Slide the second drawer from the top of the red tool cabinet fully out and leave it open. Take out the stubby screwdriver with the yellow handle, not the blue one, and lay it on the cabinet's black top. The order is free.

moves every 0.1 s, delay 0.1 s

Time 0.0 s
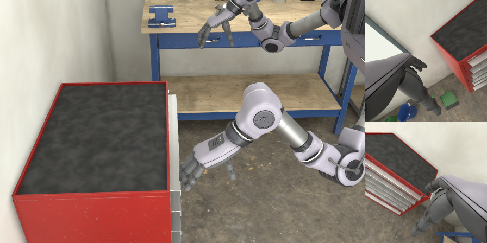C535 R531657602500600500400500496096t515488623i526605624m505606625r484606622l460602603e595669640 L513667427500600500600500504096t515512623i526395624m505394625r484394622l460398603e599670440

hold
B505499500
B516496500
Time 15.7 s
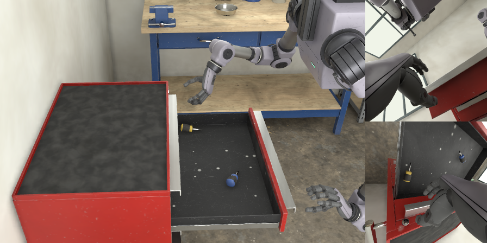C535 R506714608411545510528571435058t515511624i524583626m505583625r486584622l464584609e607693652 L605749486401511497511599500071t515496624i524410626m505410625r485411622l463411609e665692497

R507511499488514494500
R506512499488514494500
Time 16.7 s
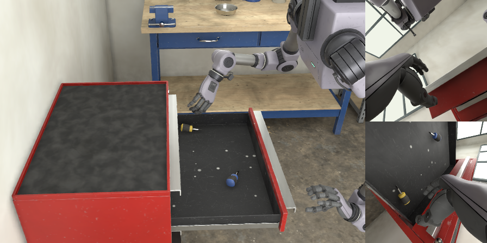C535 R513728607437573527496532405058t515511624i524583626m505583625r486584622l464584609e613696648 L605749486401511497511599500071t515496624i524410626m505410625r485411622l463411609e665692497

R500515495489514492500
R497515494489514493500
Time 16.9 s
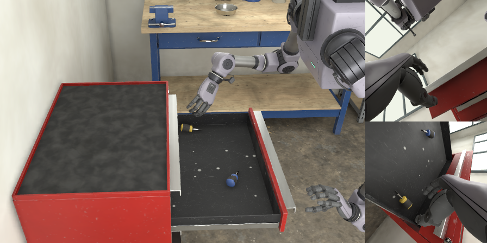C535 R514731606444578527488524404058t515511624i524583626m505583625r486584622l464584609e613697646 L605749486401511497511599500071t515496624i524410626m505410625r485411622l463411609e665692497

R494516492490512494500
R491515492492508495500
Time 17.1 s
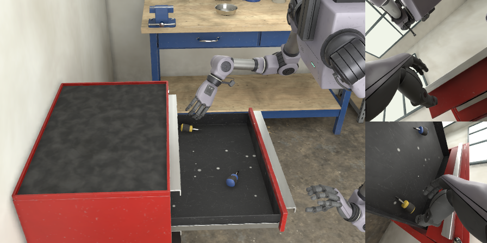C535 R514735604451583526479518404058t515511624i524583626m505583625r486584622l464584609e613698644 L605749486401511497511599500071t515496624i524410626m505410625r485411622l463411609e665692497

R490512492495504497500
R490508494497502498500
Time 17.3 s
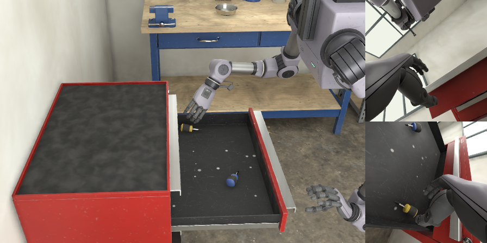C535 R512738603456587524473512404058t515511624i524583626m505583625r486584622l464584609e611700640 L605749486401511497511599500071t515496624i524410626m505410625r485411622l463411609e665692497

R494504496
hold
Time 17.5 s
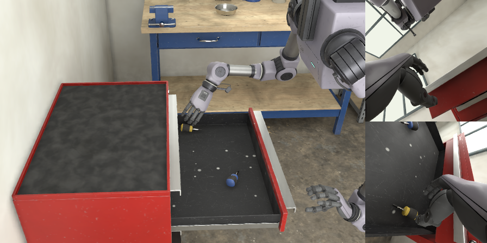C535 R510740601458588522472510405058t515511624i524583626m505583625r486584622l464584609e610701637 L605749486401511497511599500071t515496624i524410626m505410625r485411622l463411609e665692497

hold
hold
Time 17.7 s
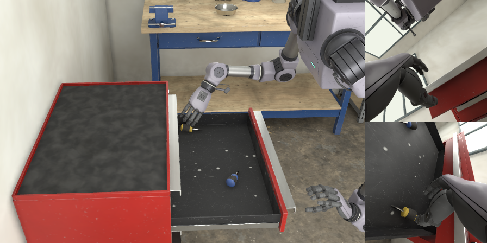C535 R510740601458588522472510405058t515511624i524583626m505583625r486584622l464584609e609702637 L605749486401511497511599500071t515496624i524410626m505410625r485411622l463411609e665692497

hold
R497507502500502500500
R494514504500504500500
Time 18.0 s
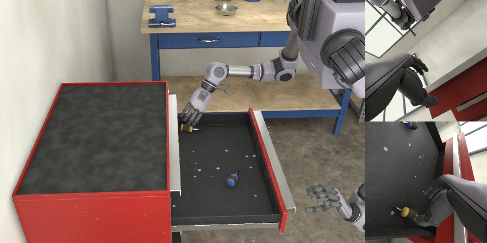C535 R510740601458588522472510405058t515511624i524583626m505583625r486584622l464584609e609702637 L605749486401511497511599500071t515496624i524410626m505410625r485411622l463411609e665692497

R491518505500507500500
R490520506500508500500
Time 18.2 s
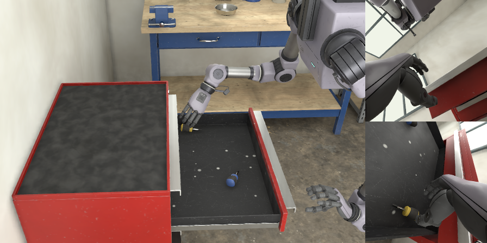C535 R508743602459588523469510406058t515511624i524583626m505583625r486584622l464584609e609702636 L605749486401511497511599500071t515496624i524410626m505410625r485411622l463411609e665692497

R489522507500508500500
R490522507500506501500
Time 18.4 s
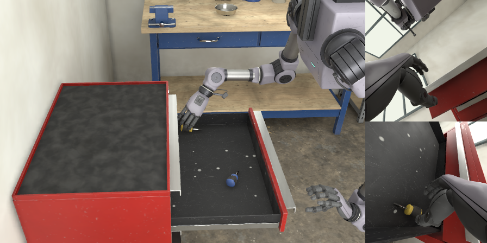C535 R506748603460588526463510408058t515511624i524583626m505583625r486584622l464584609e608703634 L605749486401511497511599500071t515496624i524410626m505410625r485411622l463411609e665692497

R491518506500504501500
R494514505
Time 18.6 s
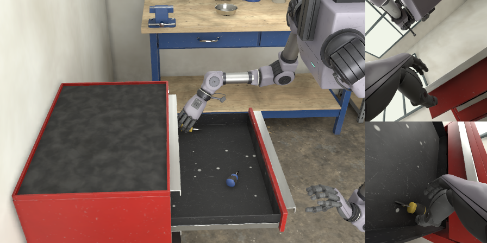C535 R504752604461588527459510409058t515511624i524583626m505583625r486584622l464584609e607703632 L605749486401511497511599500071t515496624i524410626m505410625r485411622l463411609e665692497

R497508502
hold
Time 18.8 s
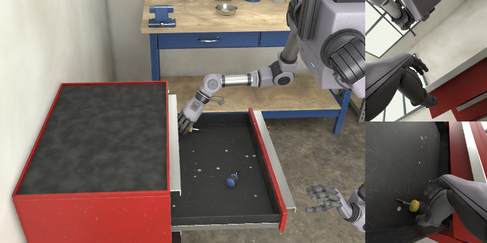C535 R503756606461588528458510410058t515511624i524583626m505583625r486584622l464584609e606704632 L605749486401511497511599500071t515496624i524410626m505410625r485411622l463411609e665692497

R500500500
hold
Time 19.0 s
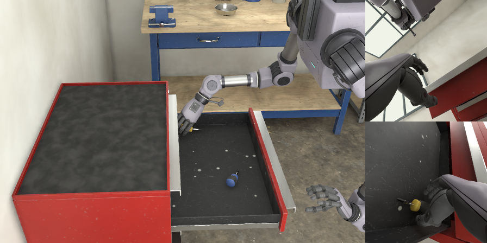C535 R502756606461588528458510410058t515511624i524583626m505583625r486584622l464584609e606704631 L605749486401511497511599500071t515496624i524410626m505410625r485411622l463411609e665692497

Rt500502500i500499500m500498500r500498500l500499500
R499502501t500505500i500496500m500495500r500495500l501496500
R498504501i500496500m500495500l501496500
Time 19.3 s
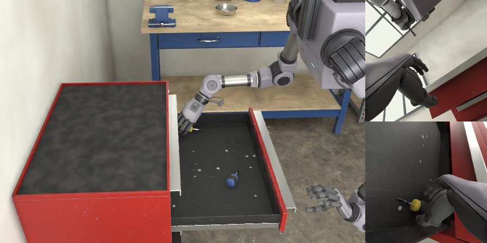C535 R502756606461588528458510410057t515511624i524583626m505583625r486584622l464583609e606704631 L605749486401511497511599500071t515496624i524410626m505410625r485411622l463411609e665692497

Rt500504500i500496500m500495500r500495500l501496500
R499501500t500504500i500495500m500495500r500495500l501496500
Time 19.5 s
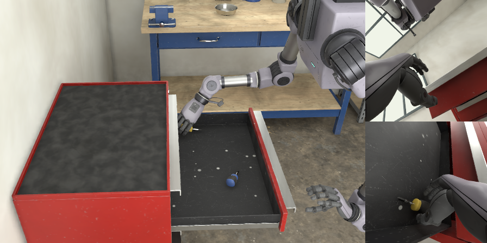C535 R502757606461588528458510410051t515514625i524580626m505579625r486580622l465580609e606704631 L605749486401511497511599500071t515496624i524410626m505410625r485411622l463411609e665692497

R500500500t500504500i500495500m500495500r500495500l501496500
Rt500504500i499494500m500495500r500495500l501496500
